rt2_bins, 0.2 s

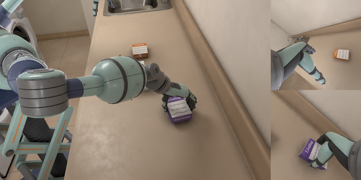R 370 -621 36, 0 -1 -100, 82 -58 0, 70, tips 16 6 125, 21 91 125, 4 91 125, -13 91 122. L 524 -102 246, 0 0 -100, -100 0 0, 96, tips 15 12 123, 21 -106 124, 4 -106 125, -13 -107 122. Camera -122 -941 650, 51 55 -66, 67 -74 -10

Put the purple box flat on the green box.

0 128 131 152 128 128 126 110 128 128 128 128 128 128 128 128 128 128 128 128 128 128 128 128 128 128 0 128 128 128 128 128 128 128 128 128 128 128 128
